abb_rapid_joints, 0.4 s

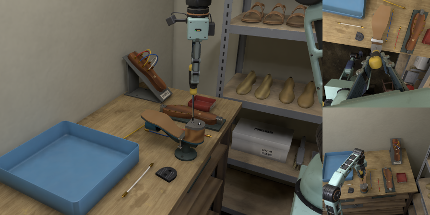R joints -10 15 -38 88 9 80 126, 458 -169 320, -1 0 -100, 42 -91 0, 31. Torso joints 360. Base. Camera 127 677 657, 42 -79 -45, -88 -47 0
MoveAbsJ [-9.6,15.2,-38.4,87.8,9.1,80.5,125.9], vmax, fine, tool0;
g_MoveTo 30.6;
Set_torso [360.2];
Set_base [0.0,0.0,0.0];

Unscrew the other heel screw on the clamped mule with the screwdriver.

MoveAbsJ [-10.8,15.5,-39.8,88.4,9.6,80.0,136.3], vmax, fine, tool0;
g_MoveTo 21.3;
